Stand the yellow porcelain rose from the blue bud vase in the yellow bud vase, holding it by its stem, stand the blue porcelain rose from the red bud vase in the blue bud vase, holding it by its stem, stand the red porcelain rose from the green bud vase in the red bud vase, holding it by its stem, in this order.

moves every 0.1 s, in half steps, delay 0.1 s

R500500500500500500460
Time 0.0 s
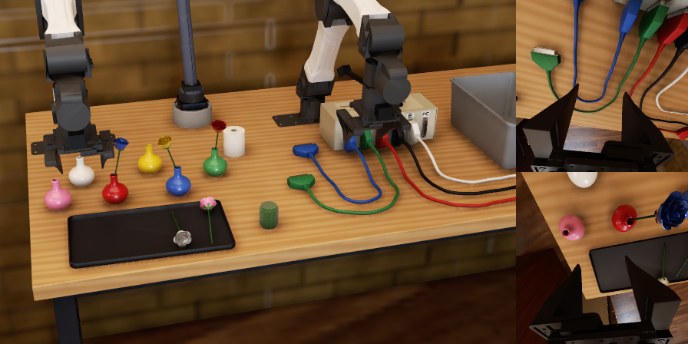C528 R414687595500600504597499526075 L557689633499600502597501526075

R501490504498492500460
R507474509496480501461
R513458520491460503500
R521448534490436502500
R527440547485416504500
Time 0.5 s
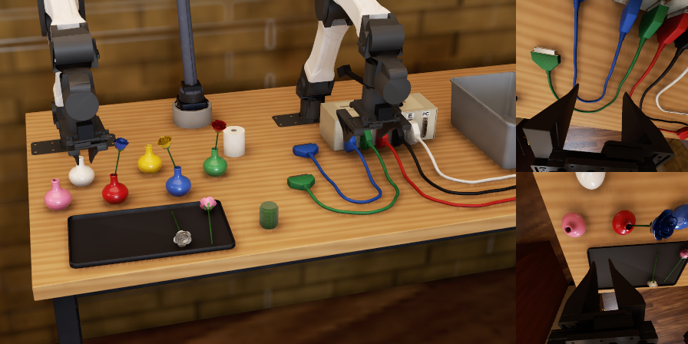C528 R416681598498600499587502548022 L557689633499600502597501526075

R532440553483404505500
R538446558484396510500
R544458559486394514500
R547474560485394520500
R551488562480396523500
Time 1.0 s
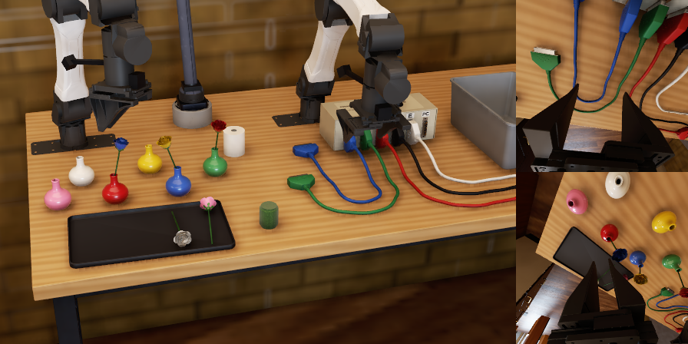C528 R426670611497599484522516596022 L557689633499600502597501526075

R555500563476398525500
R555512565470400524500
R555522563466400521500
R557528561466398521500
R559532548475402518500
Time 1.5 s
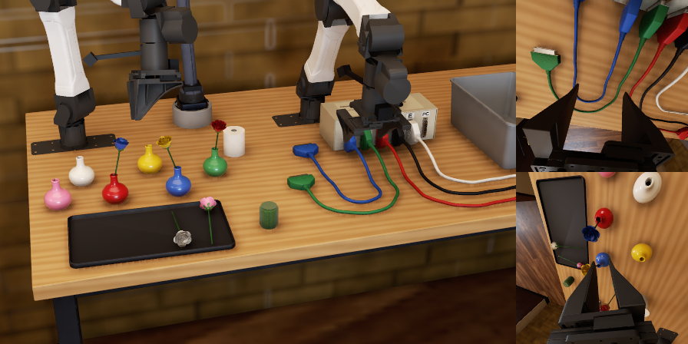C528 R440674626503591460440534573022 L557689633499600502597501526075

R562538532487406520500
R557538511499418520500
R550536493507434517500
R539528486510450512500
R528524486509466507500
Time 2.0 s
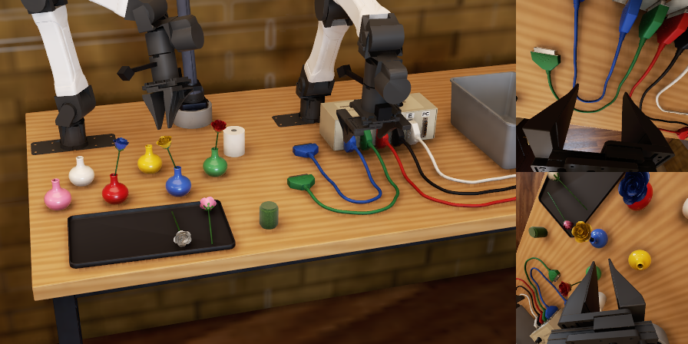C528 R453682628516592465406525522022 L557689633499600502597501526075

R516516490507480505500
R509510495
hold
hold
hold
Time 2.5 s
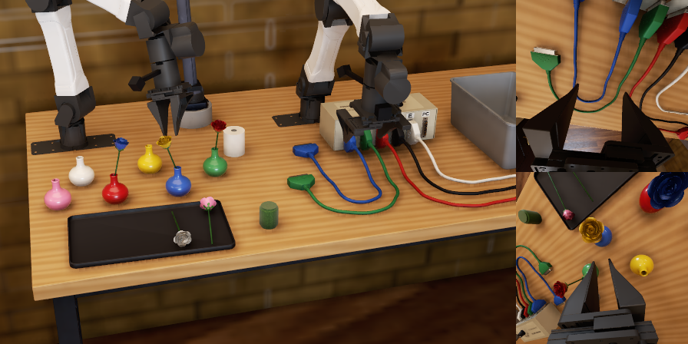C528 R455684627516594469404522515022 L557689633499600502597501526075

R503516490500500500500
R505534483
R508546473
R509546469500500502500
R507540469
R505534470
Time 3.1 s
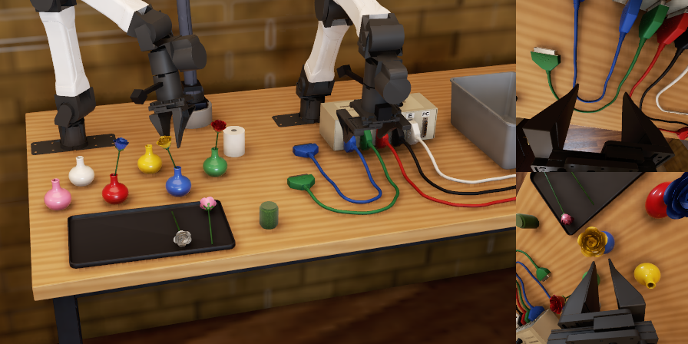C528 R457692622516593468404522515022 L557689633499600502597501526075

R502526474
R501518478
R500510488
hold
hold
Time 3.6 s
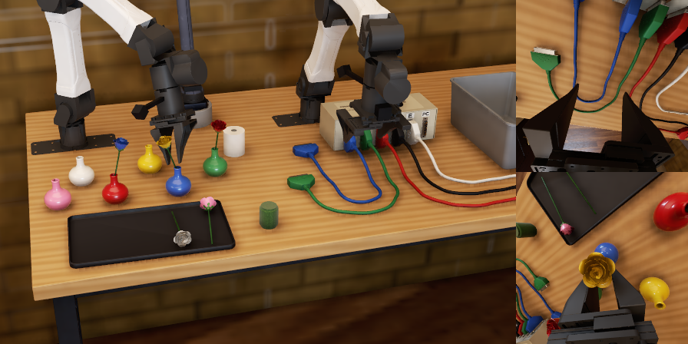C528 R457695617516593468403521515022 L557689633499600502597501526075

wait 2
R500502498500498498493
hold
R500500500502498498494
hold
R498498500500500498497
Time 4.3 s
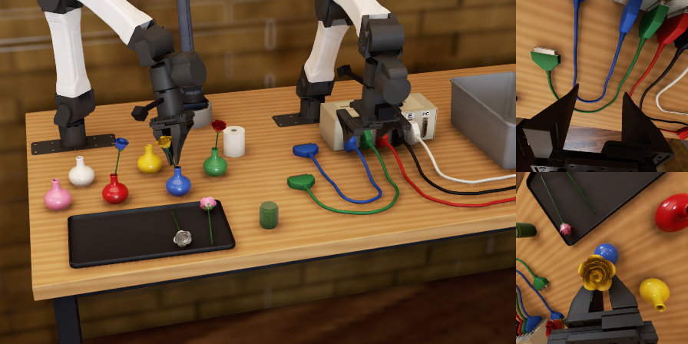C528 R457696617517594469403522514010 L557689633499600502597501526075

hold
R500498500500500500497
hold
R498498498500500500500
hold
R498500500
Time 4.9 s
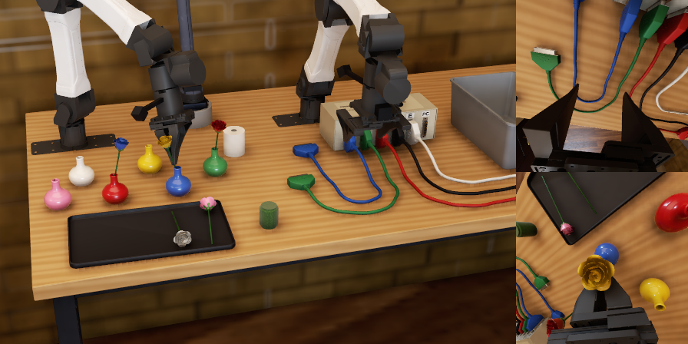C528 R457696617517593469404523514002 L557689633499600502597501526075

R498500500500500500504
R498498500
R500486500497500504500
R500474500497500510500
R498460498491500517500
R500454498488502523500
R500448498488502523500
R500442500491502517500
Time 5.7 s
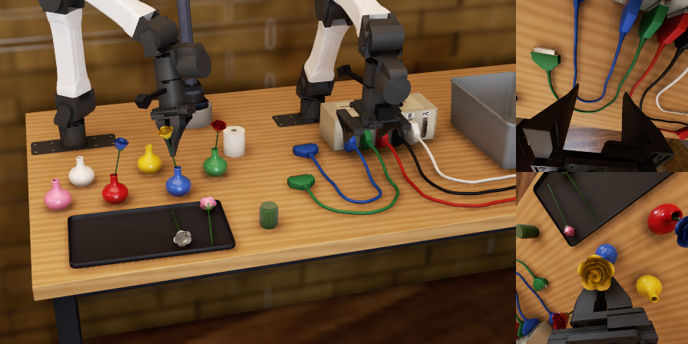C528 R457688617506593464402512513002 L557689633499600502597501526075

R492436515494506511500
R485438532497510508500
R471462560499518508500
R455486580498524510500
R451496582494524511500
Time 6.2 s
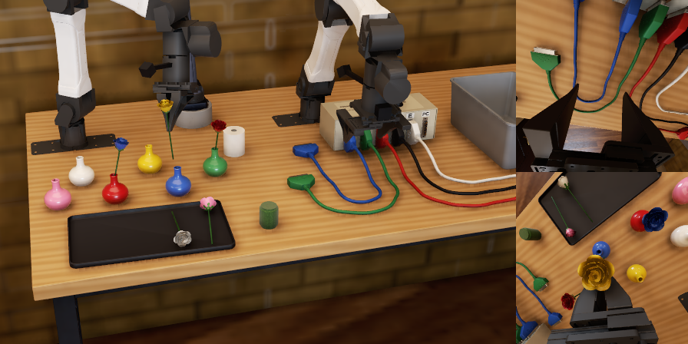C528 R453677625494592462402503521002 L557689633499600502597501526075

R455498568493520509500
R464498547493514505500
R475500531493510503500
R485498516
hold
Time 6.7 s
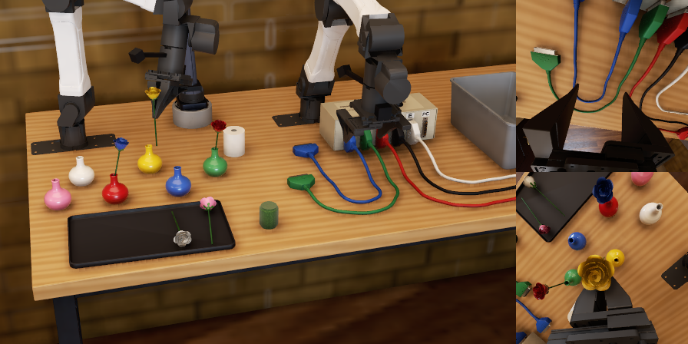C528 R445678637484590459406499534002 L557689633499600502597501526075

hold
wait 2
R486500512500500500500
R478504525502500498500
R478508527
R483510522500500498500
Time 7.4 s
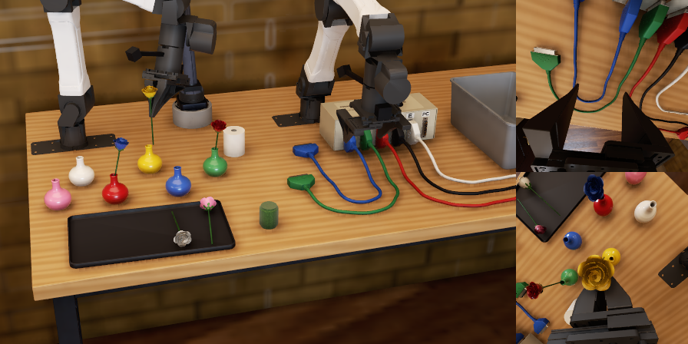C528 R443678641485591460406499534002 L557689633499600502597501526075

hold
hold
hold
R500500502500500498500
hold
hold
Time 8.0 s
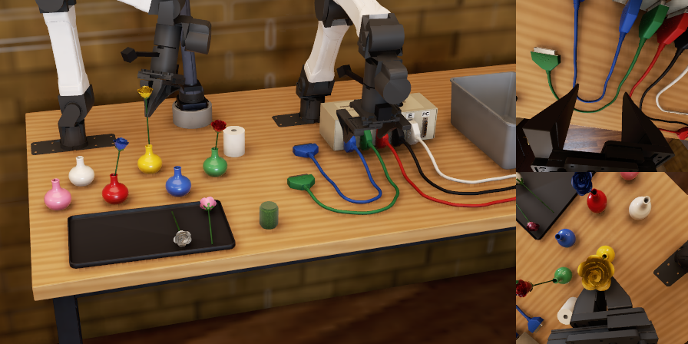C528 R441679643485591460406499534002 L557689633499600502597501526075

R498508498
R497518495500500500500
R497532495502500500500
R498540498504502499500
R498548498509502497500
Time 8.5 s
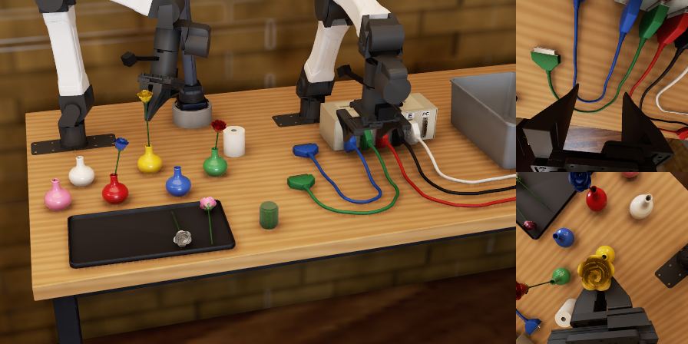C528 R441684642485591461406499534002 L557689633499600502597501526075

R498552498511500496500
R498550498511500496500
R498540498
R500522498
R500510500502500500500
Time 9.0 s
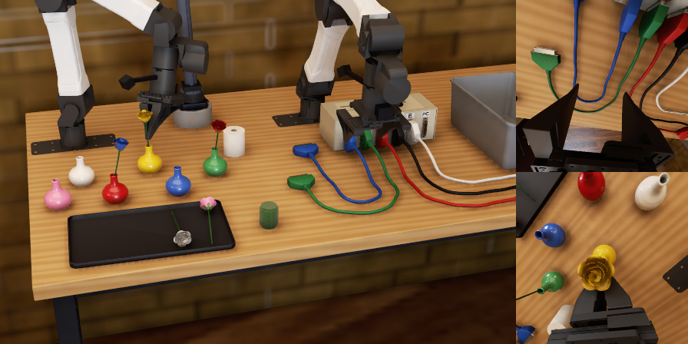C528 R441694642488594467406500535002 L557689633499600502597501526075

hold
hold
R500502498500498502520
hold
hold
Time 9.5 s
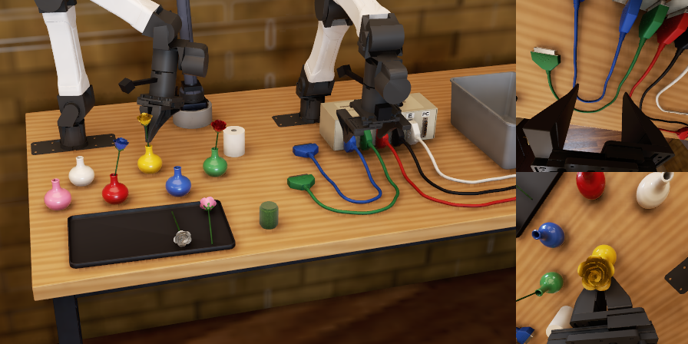C528 R440695642487594468406499534013 L557689633499600502597501526075

R500502500500500500500
hold
R498502498
R500500500
R504494515
R508484526500504500500
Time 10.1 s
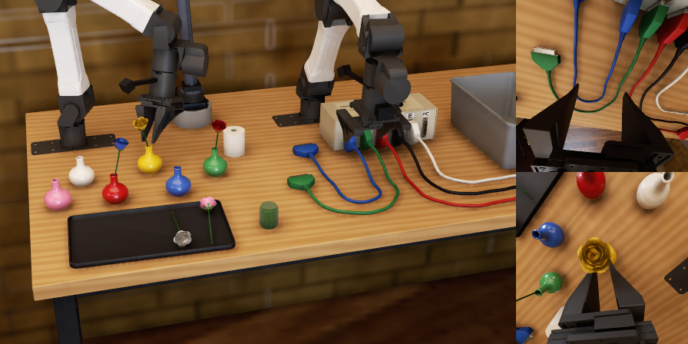C528 R441694643487594468406499534022 L557689633499600502597501526075

R507474535499512496500
R499466534495528491500
R478464525491554482500
R461464514488578476500
R450466507488594474500
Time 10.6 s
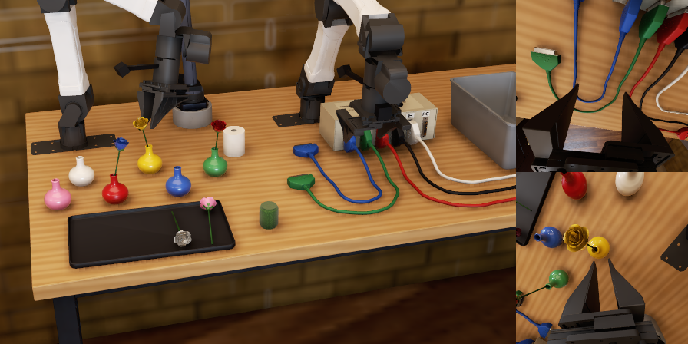C528 R437687649486593467423510562022 L557689633499600502597501526075

R449468502489600476500
R449472492491604476500
R450478484493602479500
R455482475495604479500
R460488470497602479500
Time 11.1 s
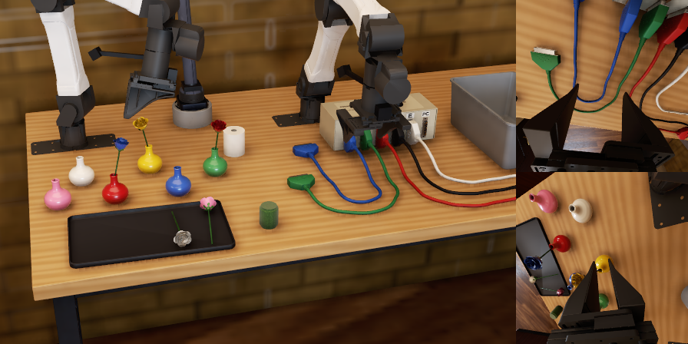C528 R426682646478594476497524597022 L557689633499600502597501526075

R465492462501604478500
R468496457503604478500
R473498449505604481500
R478500448507604483500
R482502445509602483500
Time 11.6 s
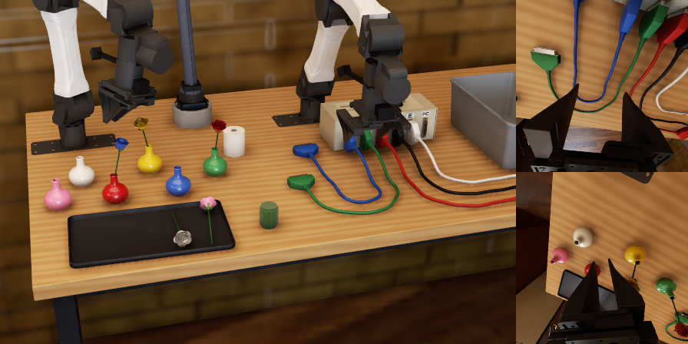C528 R419681635482598496575516564022 L557689633499600502597501526075

R485502441508604485500
R486502435506604485500
R490504434502604484500
R494504434500604484500
R498504437500604486500
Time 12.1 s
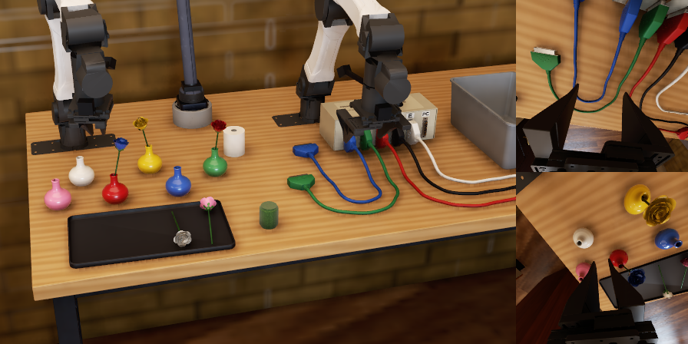C528 R417682621499600508599502485022 L557689633499600502597501526075

R505502438500598490500
R511502443499590494500
R515500452499576496500
R518500462501562496500
R518500474500544498500
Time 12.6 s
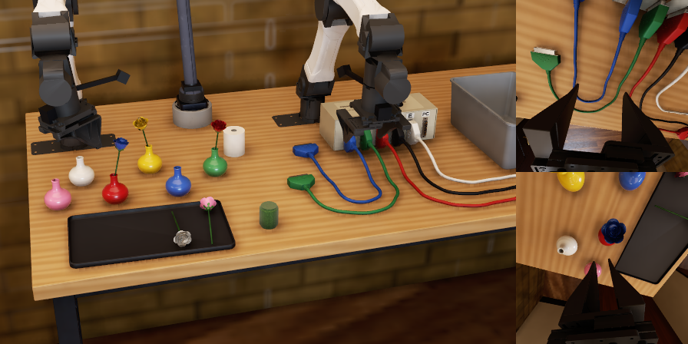C528 R419682609509599505566497425022 L557689633499600502597501526075

R515500482500530500500
hold
hold
hold
R508516499
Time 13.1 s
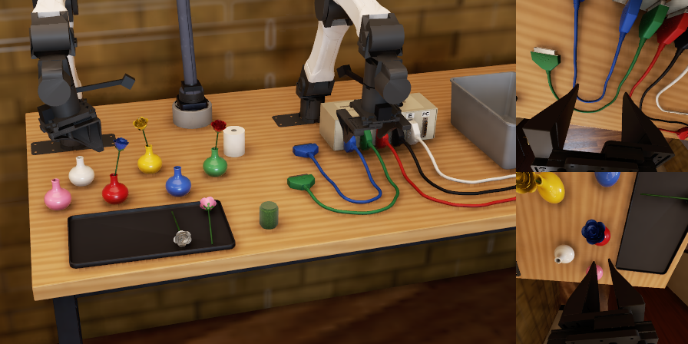C528 R421682607510599504556498417022 L557689633499600502597501526075

R514534504
R519550511
R520552513
R523546512
R523536512
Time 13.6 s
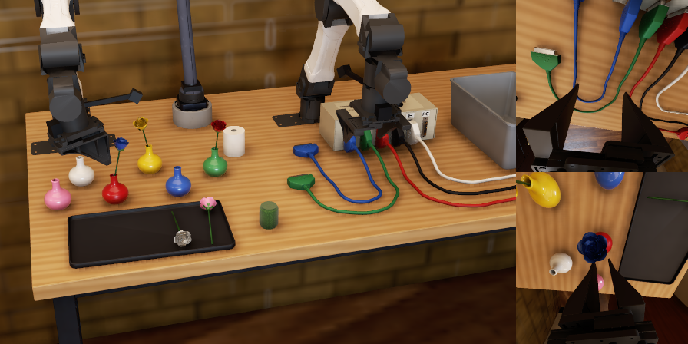C528 R424693609510599504556498417022 L557689633499600502597501526075

R521526511
R517516511
R511508508
hold
hold
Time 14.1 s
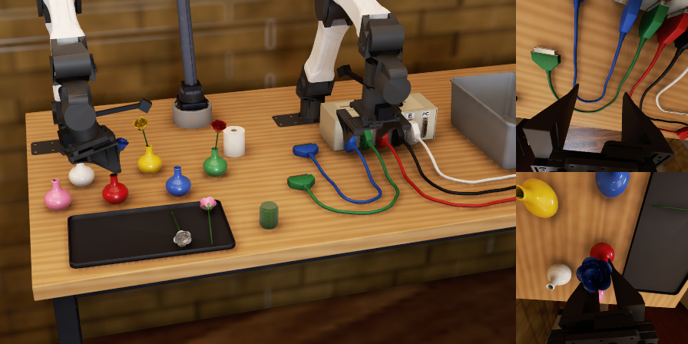C528 R428696611510599504556498417022 L557689633499600502597501526075

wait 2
R498498500498500498493
R494498497
R496498499498500498500
R498500498498502500495
hold
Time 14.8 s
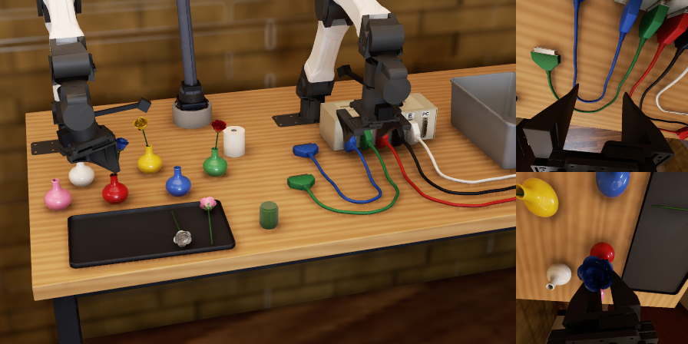C528 R427696611510599504556497417009 L557689633499600502597501526075

R498498498498500500497
R498498500
R500500500498500500497
hold
hold
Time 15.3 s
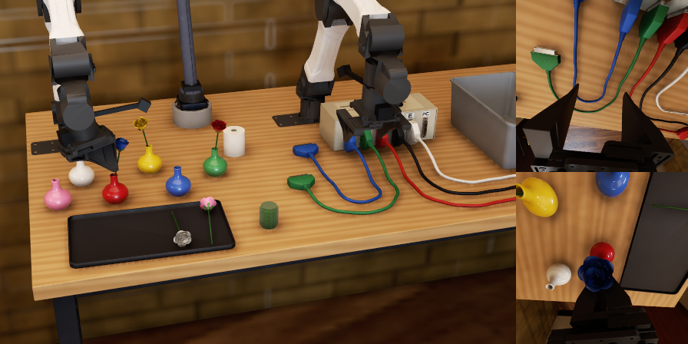C528 R427696611510599503556497417001 L557689633499600502597501526075

R502486502505500495500
R502474502512498488500
R502462500520498477504
R499456496527498470500
R495448495525498469500
R497440493518500476500
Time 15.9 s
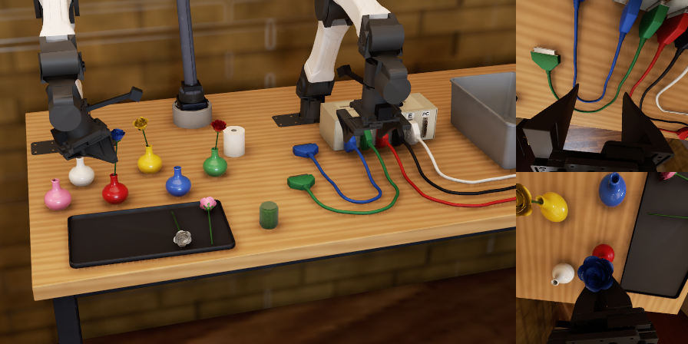C528 R427688611527594519557500418002 L557689633499600502597501526075

R519434495502500484500
R545438497491500491500
R577462500
R602484509500502498500
R606498520506500499500
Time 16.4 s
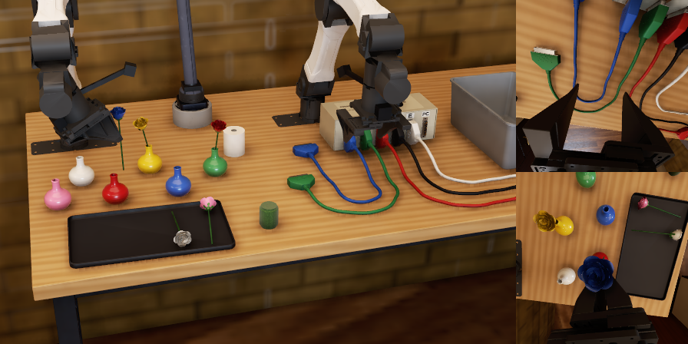C528 R436678610533593518557495418002 L557689633499600502597501526075

R593502526508500501500
R569504523506500501500
R550504518504502501500
R529502510
hold
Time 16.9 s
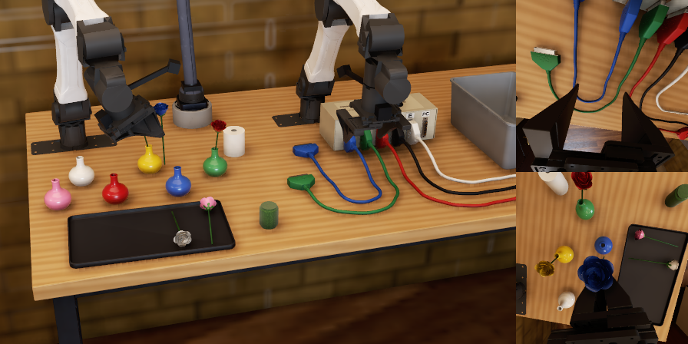C528 R454678615533592521556499417002 L557689633499600502597501526075

R506502501502500498500
R502502500
hold
hold
R513504508500500502500
R520508513499500504500
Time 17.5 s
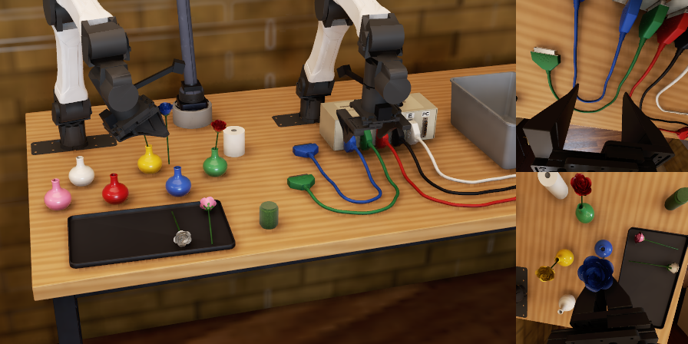C528 R454679615533592522556500417002 L557689633499600502597501526075

R522510515499500504500
R517510511
R509506505
R506502503498500500500
hold
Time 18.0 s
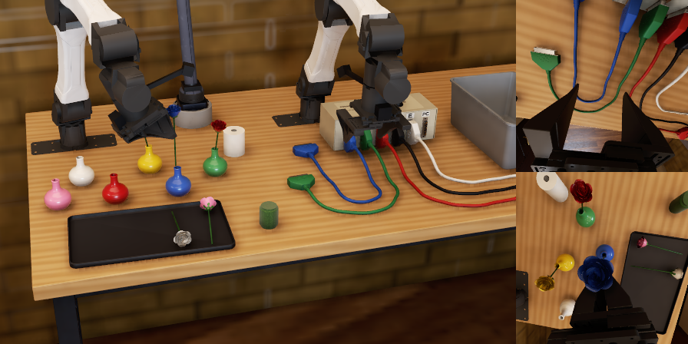C528 R458681618531593522556501417002 L557689633499600502597501526075

hold
hold
R502500502
R504502503
R504510503
R502518500
